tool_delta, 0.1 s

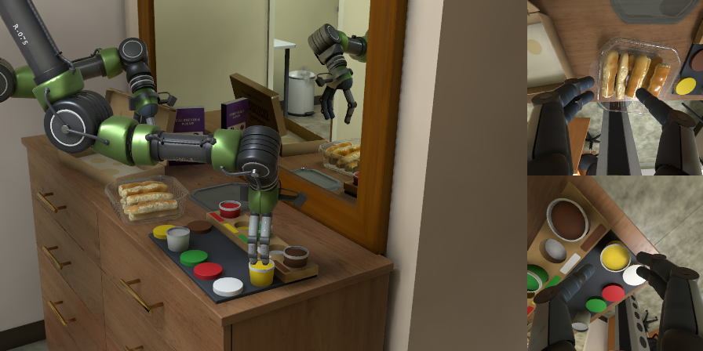R 9 603 1249, 0 100 0, -15 0 -99, 59, tips 0 -38 145, 12 37 147, -12 38 147. L -287 536 1693, 2 100 -3, 47 -4 -88, 58, tips 0 38 146, 12 -37 146, -12 -37 147. Base. Camera 1588, 1 34 94, 100 -2 0

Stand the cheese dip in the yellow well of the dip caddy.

R499500530500500500501t500500500i500500500m500500500 L500500500500500500501t500501500m500499500 B500500500
